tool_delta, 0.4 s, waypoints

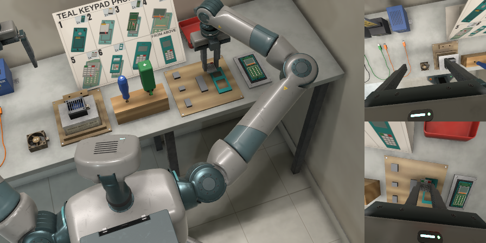R 26 1226 1076, -1 100 0, 95 1 31, 33. L -595 1022 916, 0 100 0, 95 0 31, 128. Base. Camera 1286, -5 83 56, 100 6 0

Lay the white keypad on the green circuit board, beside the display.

R465603503499500500496 L500500500500500500500 B500500500
